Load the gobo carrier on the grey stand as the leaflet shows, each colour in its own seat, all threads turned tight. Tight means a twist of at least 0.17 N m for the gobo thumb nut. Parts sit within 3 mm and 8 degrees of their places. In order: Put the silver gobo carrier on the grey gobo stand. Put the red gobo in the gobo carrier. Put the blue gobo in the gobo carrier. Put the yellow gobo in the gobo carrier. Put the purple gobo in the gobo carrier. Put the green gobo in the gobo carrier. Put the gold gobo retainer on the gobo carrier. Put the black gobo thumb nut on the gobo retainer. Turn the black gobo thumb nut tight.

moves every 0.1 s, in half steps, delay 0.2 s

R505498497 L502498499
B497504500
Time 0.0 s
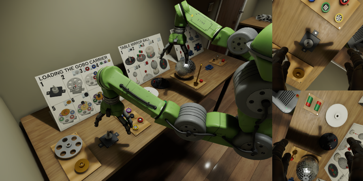C538 R558611468498600499406499535126t518426647i518574647m482574647r482426647e613566416 L478645370498600503597502475126t518574647i518426647m482426647r482574647e547606340

B491515500
B483528500
B477537500
B476538500
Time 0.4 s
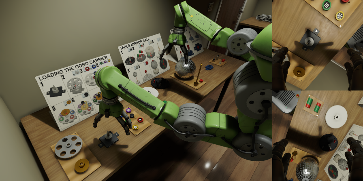C538 R556612465498600498406499535126t518426647i518574647m482574647r482426647e611566413 L476644367498600502597503475126t518574647i518426647m482426647r482574647e545606337

B479533500
B486522501
hold
hold
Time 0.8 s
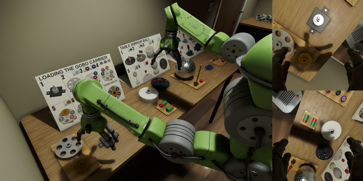C538 R542611447499600500406499535126t518426647i518574647m482574647r482426647e600566399 L462645350499600504597502475126t518574647i518426647m482426647r482574647e534606323

hold
hold
hold
hold
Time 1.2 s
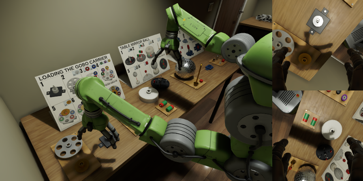C538 R545612451498600498406499535126t518426647i518574647m482574647r482426647e599566398 L465644353498600502597503475126t518574647i518426647m482426647r482574647e533605321

hold
R504500499
hold
hold
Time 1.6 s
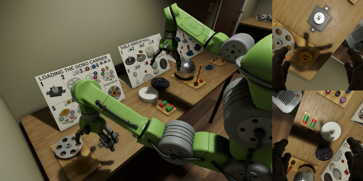C538 R542611448499600499406499535126t518426647i518574647m482574647r482426647e599566397 L462645350499600503597502475126t518574647i518426647m482426647r482574647e532606321

hold
L499498496500502500500
L499500496500506500500
R502498494 L501500498501512502500
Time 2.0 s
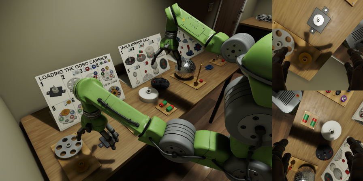C538 R543612449498600499406499535126t518426647i518574647m482574647r482426647e599566397 L463645351498600503597502475126t518574647i518426647m482426647r482574647e532605321

L502500501501520502500
L503500503501526504500
L501500504501532504500
L501500504501538504500
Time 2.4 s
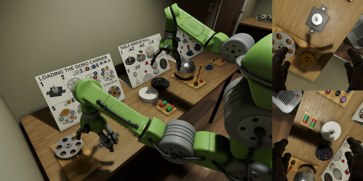C538 R543611449499600499406499535126t518426647i518574647m482574647r482426647e599566397 L463645351498600504593503464126t518574647i518426647m482426647r482574647e533606321

L499500502500542506500
L499502502500548508500
L501504504500554508500
L500502506498558508500
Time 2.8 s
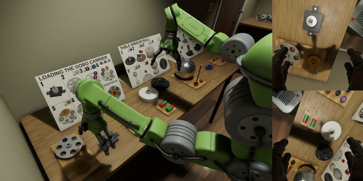C538 R543611449498600499406499535126t518426647i518574647m482574647r482426647e599566397 L462646352495600505578507438126t518574647i518426647m482426647r482574647e533606321

L500502506497562510500
L500504506497568512500
L500502506496572513500
R503498497 L498500506496574513500
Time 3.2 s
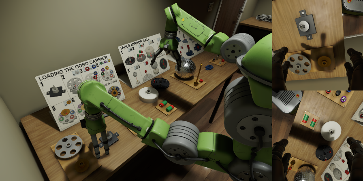C538 R543611449498600499406499535126t518426647i518574647m482574647r482426647e599566397 L461647354491599507541510409126t518574647i518426647m482426647r482574647e535606320

L500502506494578515500
L502504509491582516500
L502502509491584516500
L502500507491584518500
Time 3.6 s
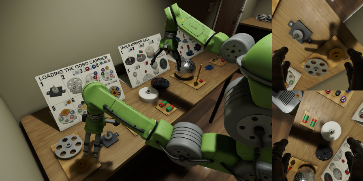C538 R543611449498600499406499535126t518426647i518574647m482574647r482426647e599566397 L461648356485598510483507402126t518574647i518426647m482426647r482574647e538607320

L504500507488586520500
L506500510488588521500
L506500510485588523500
L506500508485588523500
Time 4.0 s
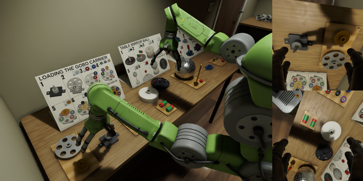C538 R543611449498600499406499535126t518426647i518574647m482574647r482426647e598566397 L460648358479597513426493433126t518574647i518426647m482426647r482574647e541607318

L506498508483588524500
L507496506482586526500
L507496506480586526500
L509496507480584526500
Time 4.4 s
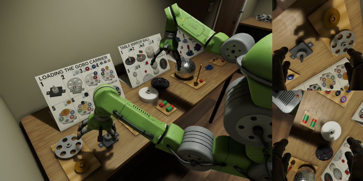C538 R543611449498600499406499535126t518426647i518574647m482574647r482426647e598566397 L461648360472594518404473495126t518574647i518426647m482426647r482574647e545608317

L509496507480580528500
L509496507480578528500
L510494507478576527500
L511492505478574527500
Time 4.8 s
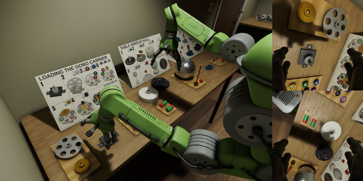C538 R543611449498600499406499535126t518426647i518574647m482574647r482426647e598566397 L462648362467591523428460556126t518574647i518426647m482426647r482574647e550610315

L502498499500500500500
L502500499
R502502501
R502502501
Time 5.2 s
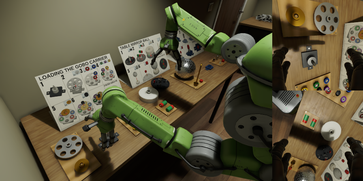C538 R543611448498600499406499535126t518426647i518574647m482574647r482426647e599566397 L462647363465590524444459571126t518574647i518426647m482426647r482574647e551610314

hold
hold
L496498499501492496500
R506496500 L484500500503482488500
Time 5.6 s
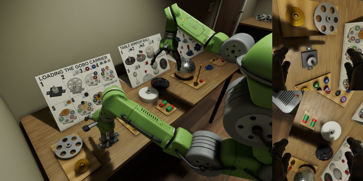C538 R543611449498600499406499535126t518426647i518574647m482574647r482426647e598566397 L462647363465590524443459571126t518574647i518426647m482426647r482574647e551610314

R508492502500502500500e500504506 L469502500505468483500
R509490505e500504508 L459506499505456476500
R512488508500502500500 L449508498504444472500
R514484510 L438508499502436471500
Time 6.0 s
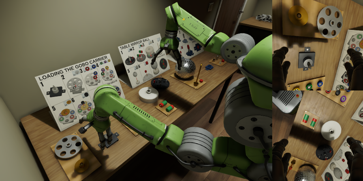C538 R544611449498600499407499536126t518426647i518574647m482574647r482426647e599566397 L457648363470593521427464558126t518574647i518426647m482426647r482574647e545609317

R516484509500504500500 L435512501502434471500
R516480509 L435514501499434475500
R516480509500502500500 L434518498496434476500
R518482509500504500500 L432522498493434479500
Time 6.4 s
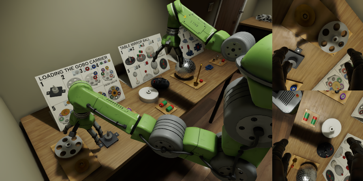C538 R546608452498600499407499538126t518426647i518574647m482574647r482426647e600565399 L443652363485598511403483516126t518574647i518426647m482426647r482574647e526604325

R518484509 L438526499492444483500
R516484509500504500500 L450526501493458490500
R515486506 L467522499497472495500
R515486504 L482516497500486500500
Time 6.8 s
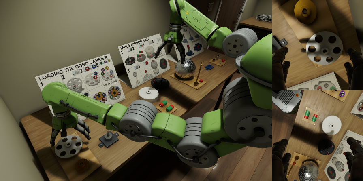C538 R548604455498600500408498540126t518426647i518574647m482574647r482426647e601562400 L429657362499600501404499472126t518574647i518426647m482426647r482574647e505596332

R514488502500502500500 L493512496499496502500
R510492501 L499506498
L500502500
R505498497
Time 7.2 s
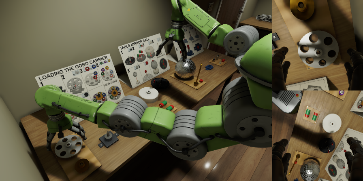C538 R550602456498600499409499541126t518426647i518574647m482574647r482426647e602560401 L425661362501600500407500463126t518574647i518426647m482426647r482574647e497593334

hold
hold
hold
hold
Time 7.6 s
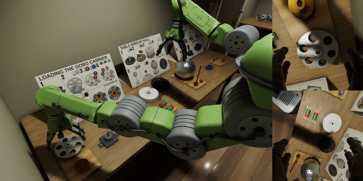C538 R550601456498600499409499541126t518426647i518574647m482574647r482426647e602559401 L425662362500600500407500463126t518574647i518426647m482426647r482574647e497594334

L505496497
R509498496 L507496496
R510498494 L507496496
hold
hold
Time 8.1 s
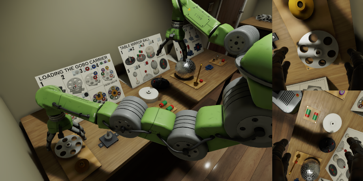C538 R551601456498600499409499541126t518426647i518574647m482574647r482426647e602559401 L425662362500600500407500463126t518574647i518426647m482426647r482574647e498594334

hold
L502512499
L502526499
L502534499
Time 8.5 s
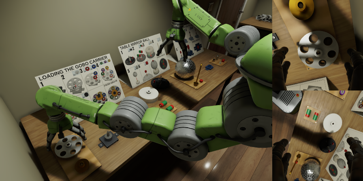C538 R551601456498600499409499541126t518426647i518574647m482574647r482426647e603560401 L425662362500600500407500463126t518574647i518426647m482426647r482574647e498594334

L502534499
L504528499
L504516499
L505506497
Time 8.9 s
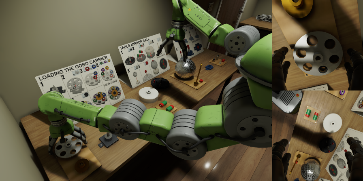C538 R551601456498600499409499541126t518426647i518574647m482574647r482426647e603560401 L425670362500600500407500463126t518574647i518426647m482426647r482574647e497597334

L503500497
hold
hold
Lt500497500i500503500m500503500r500497500
Lt500492500i500509500m500509500r500491500
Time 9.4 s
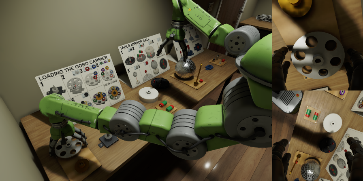C538 R551601456498600499409499541126t518426647i518574647m482574647r482426647e603560401 L425671362500600500407500463126t518574647i518426647m482426647r482574647e497598334

Lt500488500i500512500m500512500r500488500
Lt500489500i500511500m500511500r500489500
Lt500492500i500511500m500511500r500497500
Lt500502501i500506501m500506501r500495501
Lt500494503i500516503m500517503r500483503
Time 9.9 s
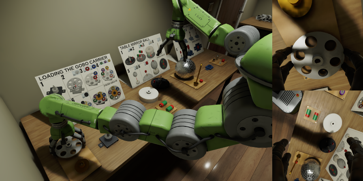C538 R551601456498600499409499541126t518426647i518574647m482574647r482426647e603560401 L425671362500600500407500463111t518564646i518436646m482436646r482564646e497598334

Lt500484504i500525503m500525503r500470503
L504494499t500482503i500527502m500527502r500468502
L504480499i500526502r500468502
L506464500500506500500m500527502
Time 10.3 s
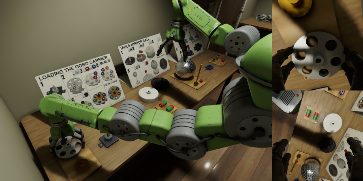C538 R551601456498600499409499541126t518426647i518574647m482574647r482426647e603560401 L425671362500600500407500463109t519564648i518439647m482439647r482564647e497598334

L516458502500530500500e510502501
L528460504500556500500i500527502e518510501
L538466506500576500500
L543472510500590500500
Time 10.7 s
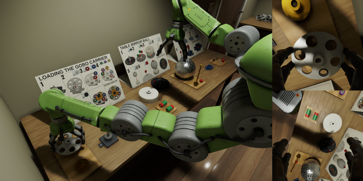C538 R551601456498600499409499541126t518426647i518574647m482574647r482426647e603560401 L427665363500600500402500478109t519564648i518439647m482439647r482564647e499598334

L545480510499596498500
L543482510499596498500
L545486510501596498500
L547486511500596500500
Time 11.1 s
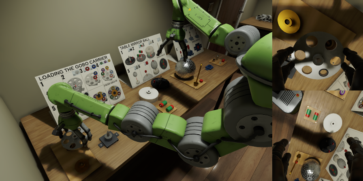C538 R551601456498600499409499541126t518426647i518574647m482574647r482426647e603560401 L435659365500600500410500544109t519564648i518439647m482439647r482564647e506598333

L547488511500596500500e531504500
L547490509500596500500e527514499
L547490511501598498500
L547492511499598498500
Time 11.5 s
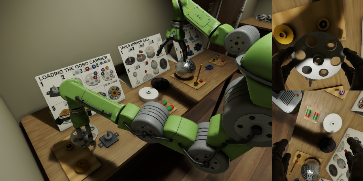C538 R551601456498600499409499541126t518426647i518574647m482574647r482426647e603560401 L445657368499600500463500593109t519564648i518439647m482439647r482564647e514599333

L547492511498596499500
L549494512500594500500e530504498
L551494512501594498500e530508498
L553494513501592498500e530508498
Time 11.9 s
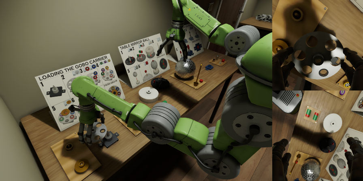C538 R551601456498600499409499541126t518426647i518574647m482574647r482426647e602560401 L455656371499600500536500593109t519564648i518439647m482439647r482564647e521599332

L547494511500580500500e528506497
L541498509500564500500e521506500
L531496507501542498500e512504501
L524498505501524498500e508504502
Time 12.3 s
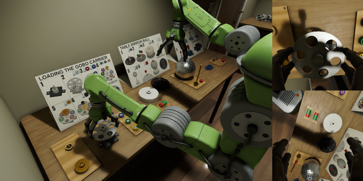C538 R551601456498600499409499541126t518426647i518574647m482574647r482426647e602560401 L465655374499600500585501553109t519564648i518439647m482439647r482564647e529601331

L514498502500510500500t499485502i501527502m501527502r501468502e503502503
L508498500498504499500e499500504
L506496500e497500503
R505498497
